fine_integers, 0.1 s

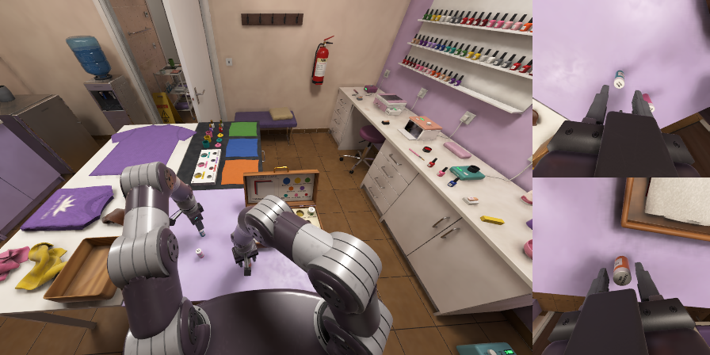R 320 61 855, 0 0 -100, 33 -95 0, 49. L 480 291 913, -1 0 -100, -78 -63 0, 44. Base. Camera 24 -3 1663, 70 -5 -71, -6 -100 0
32004,6105,85469,30972,5177,-38,4894,47968,29079,91330,28332,-13548,-95,4389,0,0,0

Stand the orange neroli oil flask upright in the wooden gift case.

31981,5997,84887,30980,5210,-4,4894,47943,29054,91345,28333,-13549,-105,4389,2,-2,-2
